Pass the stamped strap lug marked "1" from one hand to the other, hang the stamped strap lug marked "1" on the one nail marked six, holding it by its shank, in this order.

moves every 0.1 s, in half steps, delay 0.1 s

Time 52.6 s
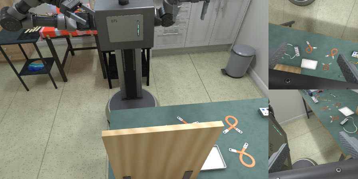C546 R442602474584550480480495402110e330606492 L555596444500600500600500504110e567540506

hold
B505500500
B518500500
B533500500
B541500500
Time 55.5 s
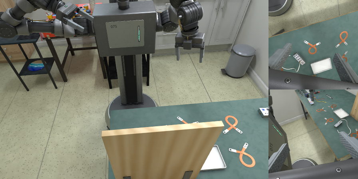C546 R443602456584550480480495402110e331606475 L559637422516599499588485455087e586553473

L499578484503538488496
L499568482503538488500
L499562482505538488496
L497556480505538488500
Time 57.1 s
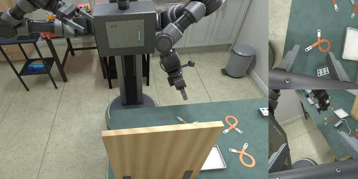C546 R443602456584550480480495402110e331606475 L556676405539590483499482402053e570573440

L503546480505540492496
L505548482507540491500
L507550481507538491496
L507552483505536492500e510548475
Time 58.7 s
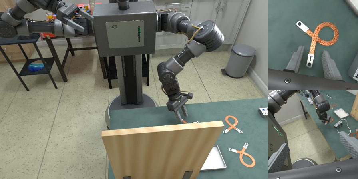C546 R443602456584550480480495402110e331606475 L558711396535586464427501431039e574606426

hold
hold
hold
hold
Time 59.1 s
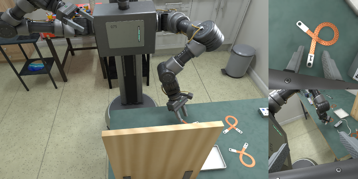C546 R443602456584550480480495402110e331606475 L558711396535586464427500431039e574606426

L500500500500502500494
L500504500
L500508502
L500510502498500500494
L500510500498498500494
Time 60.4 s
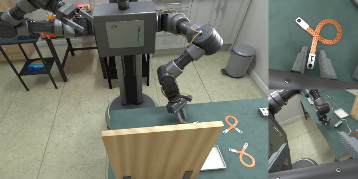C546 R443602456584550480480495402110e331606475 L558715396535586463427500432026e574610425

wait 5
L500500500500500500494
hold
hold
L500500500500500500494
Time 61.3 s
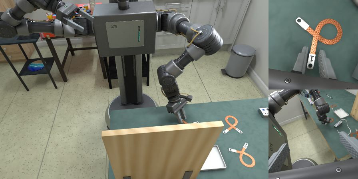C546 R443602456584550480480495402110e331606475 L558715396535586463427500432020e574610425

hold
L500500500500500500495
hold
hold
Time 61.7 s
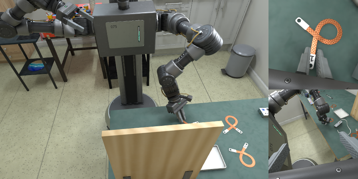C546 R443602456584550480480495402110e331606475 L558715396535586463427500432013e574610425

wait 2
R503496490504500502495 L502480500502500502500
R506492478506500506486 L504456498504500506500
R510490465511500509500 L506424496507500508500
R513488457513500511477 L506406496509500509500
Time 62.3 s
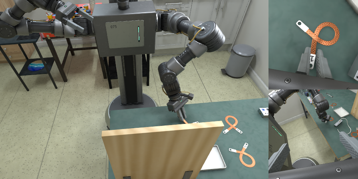C546 R443601454583552482480498402102e333605472 L558710396533587464427500432013e576607426

R519486449515502511500 L506392494509500511500
R524488444513506509492 L506388494509498511500e542418553
R532490442510510505500 L506386494511498511500e534422554
R538494443508512503492 L506384494511500511500e530428554
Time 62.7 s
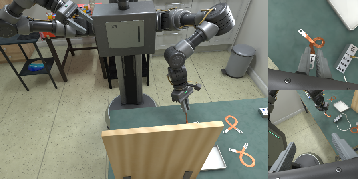C546 R447599443579559486478505403078e340598462 L559689394526591469427498431013e585592435

R542498445504516500500 L504382494511500513500e528438552
R546502447502518498494 L500384494513500515500e517442549
R550504446498518496500 L488386495515498519500
R551506448496518496495 L472390494520498523500
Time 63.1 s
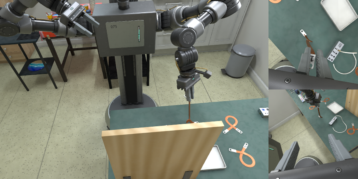C546 R456598433578560480469509405064e348593454 L559666393517596477428497431013e590579445

R551508450492518495500 L458400495524498526500
R551512452489518493495 L446412496526500528500
R551514452485518493500 L436426496526500530500e452468501
R551514454485518493495 L432438497526500530500e446472496
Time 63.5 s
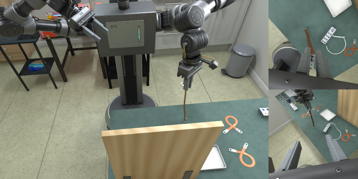C546 R466600423576556468458505409054e357590446 L551647392500600492429494430013e587572449

R553516456483518491500 L430446499526498532500e447484486
R551516456483516491497 L430452499526498532500
R551518456483516493500 L430460499526498532500
R549516459483516493496 L430462497526500532500e444502478
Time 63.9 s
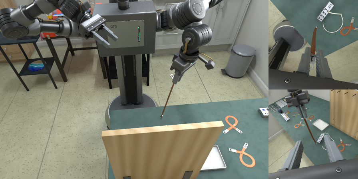C546 R476603414575548454448498414046e366589439 L537637392479597510431492428013e577569447

R548516463483514493500 L428460499528500532500e440502480
R544514465485512493497 L428458501526500532500
R542516467490510495500 L426458501526498532500
R540516467492510497500e546502475 L428458499526498532500
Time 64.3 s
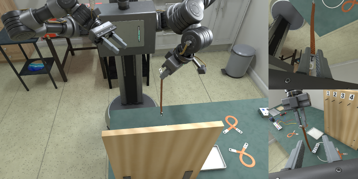C546 R485606407572540443441492420039e376589433 L523629392459587526433490426013e565569442

R540516467492508497500e541504479 L430458497528498532500
R534514470494504498496 L432458497526500530500e476530474
R530514474 L440464498522500527500e495530478
R528514476 L452470499517498521500e505526482
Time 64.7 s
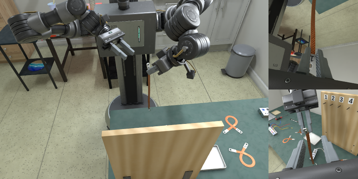C546 R492610400570537438437490423035e384590428 L510621391443572540435490424013e557574437

R523512480 L468480498511498515500e507520487
R517508485 L482486499507498510500e507514491
R510504493 L492494501e506508496
Le504504498
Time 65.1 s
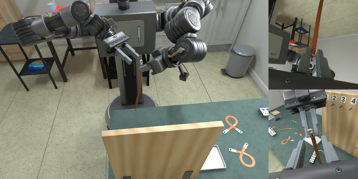C546 R497612396570537439437490423035e389592425 L504617391436563544437490423013e558578435

hold
hold
hold
L500500500
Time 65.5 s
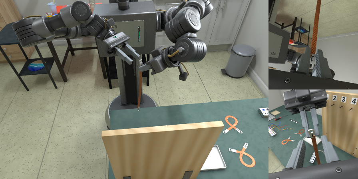C546 R497612397570536438437490423035e389593425 L504617391436563544437490423013e558578435

hold
hold
hold
hold
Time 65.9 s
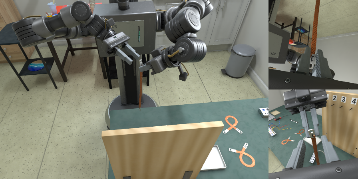C546 R497612397570536438437490423035e389593425 L504617391436563544437490423013e558578435

hold
hold
hold
hold
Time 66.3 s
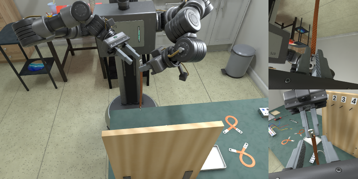C546 R497612396570536438437490423035e389593425 L504617391436563544437490423013e558578435

hold
hold
hold
hold
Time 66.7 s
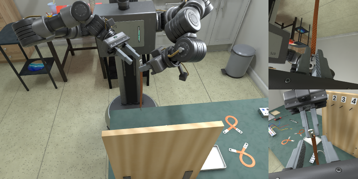C546 R497612396570536438437490423035e389593425 L504617391436563544437490423013e558578435

hold
hold
hold
R510506493500502498493
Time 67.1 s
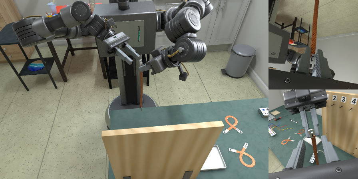C546 R497612396570536438437490423035e389593425 L504617391436563544437490423013e558578435

R519512485
R525514480500500498500
R521512483500500498494
R515508487
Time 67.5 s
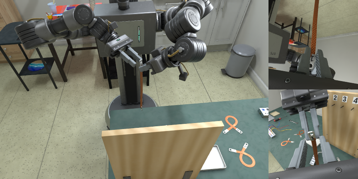C546 R500614394570536438437491423026e392595423 L504617391436563544437490423013e558578435

R510504493
hold
R502500500
hold
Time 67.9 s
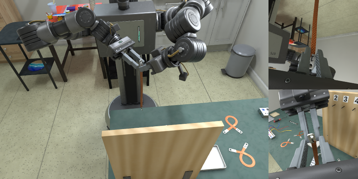C546 R502615392570535438436491423026e393597422 L504617391436563544437490423013e558578435

R500500500500500500493
hold
R500500502498500500493
hold
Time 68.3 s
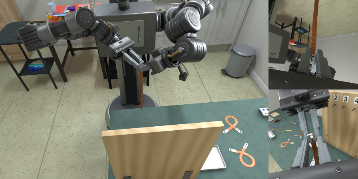C546 R502615392570535438436491423014e393597422 L504617391436563544437490423013e558578435

R500500500500500500495
hold
R500500500500500500495
hold
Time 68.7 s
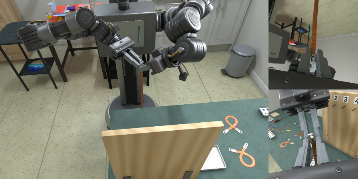C546 R502615392570535438437491423013e393597422 L504617391436563544437490423013e558578435

hold
hold
L500498500500500502527
hold
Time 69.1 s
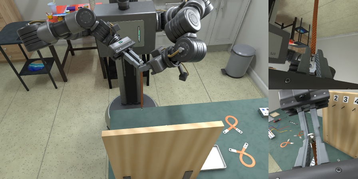C546 R502615392570535438436490423013e393597422 L504617391436563544437490423013e558578435

hold
R500498500
L504498500500500500503
L517484489e504496502
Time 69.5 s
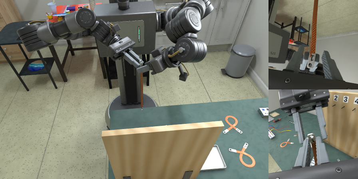C546 R502615392570535438437490423013e394597422 L504617391435562544437490423043e559578435

R498500498 L533468478500500498508e504492506
R495504484502506500500 L550454469494498494500e507486510
R488510467506514500500 L556452466485494489505e511480515
R480514445508524501500 L548462473477488484500e520464529
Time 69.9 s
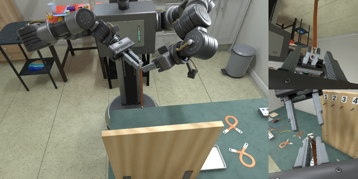C546 R501615390569535436435491425013e393597422 L511611386437565542437489423056e559577436

R475518430510530501500 L537476481473486480503e523454539
R473520422512536501500 L527488490471484480500
R468524418514538501500 L524492492470484478504
R468522416512538503500 L520494495470484478500
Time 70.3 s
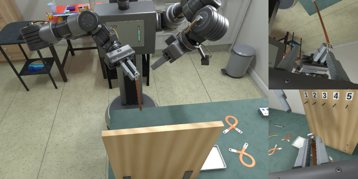C546 R497619377554541427421496439013e397596421 L518606383443579523443483420063e563569442

R468524416512538503500 L518494495468484476504
R468522418512538503500e550484499 L518496497468486476500
R469522422512538501500e550472505 L520496497468486478503
R469520422512538501500e552476504 L520494497470486478500
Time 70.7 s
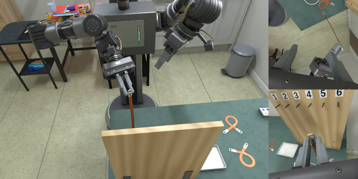C546 R490624360534549420408499460013e405594421 L521606381455589501448474419070e565559452

R471522424512536501500 L518492497470484478504e507470542
R473520424510534503500 L518494497470484478500e506476536
R475520426508530501500 L518494497470484478503e512482531
R481518429508524501500 L520492497470486478500e512484527
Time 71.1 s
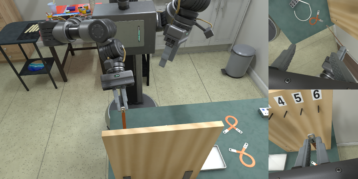C546 R485628345514556418401500483013e416592421 L525604381469593478452465419077e567553460

R488514435506518502500 L518490499472486478500e510488523
R494510444 L514492499477490482500e507492518
R499506456 L510494499483492487503e505494512
R500502474 L508496499489494491500e504498506
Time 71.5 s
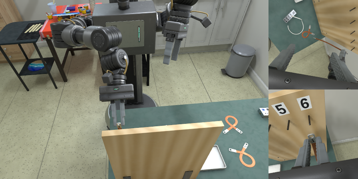C546 R483631333505559419400499493013e427594420 L528603380484590460454457422080e570551465

R501500490 L504498500494496494500e504500500
hold
hold
hold
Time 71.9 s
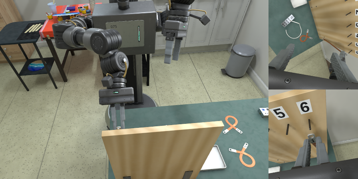C546 R483631331505559419400500493013e428595420 L529603380488589456454456423080e570551465

hold
hold
hold
hold
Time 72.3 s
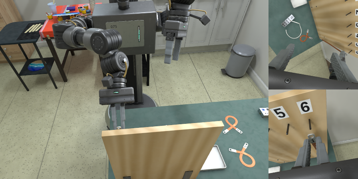C546 R483631331505559419400500493013e428595420 L529603380487589457454456423080e570551465

hold
hold
hold
hold
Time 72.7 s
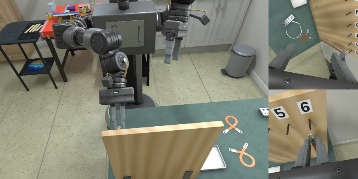C546 R483631331505559419400500493013e428595420 L529603380487589457454456423080e570551465

hold
hold
hold
hold
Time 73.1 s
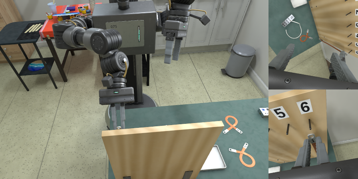C546 R483631331505559419400500493013e428595420 L529603380487589457454456423080e570551465

hold
hold
hold
hold
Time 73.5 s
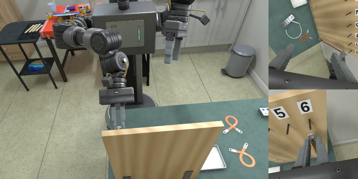C546 R483631331505559419400500493013e428595420 L529603380487589457454456423080e570551465

hold
hold
hold
hold
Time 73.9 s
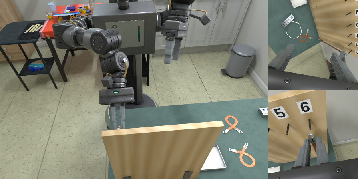C546 R483631331505559419400500493013e428595420 L529603380487589457454456423080e570551465

hold
R500498496
R500496494
R499494492
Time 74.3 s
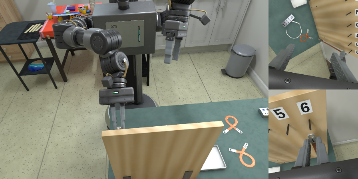C546 R483631330505559419400500493013e429595420 L529603380487589457454456423080e570551465

R499494490500502500500
R501496490
R501498490
R501500490
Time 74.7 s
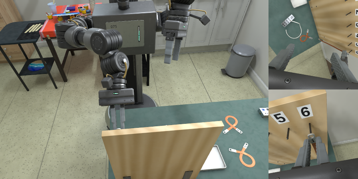C546 R483630328505559419400500494013e431595421 L529603380487589457454456423080e570551465

R499500488
R499502490
R499500490
R501500490
